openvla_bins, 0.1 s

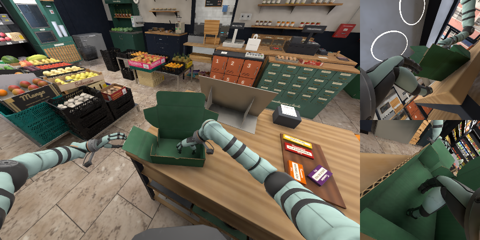R 34 167 624, -1 74 67, -99 -11 10, 55, tips 13 5 104, 18 73 105, 4 73 105. L -297 115 621, 81 19 55, -48 75 46, 50, tips 13 -10 105, 17 -72 106, 4 -72 105. Base. Camera 1418, 1 -74 -67

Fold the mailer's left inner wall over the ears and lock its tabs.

128 128 128 128 128 128 175 128 128 128 128 128 128 128 128 128 138 129 127 128 128 128 172 128 128 128 128 128 128 128 128 128 128 128 128
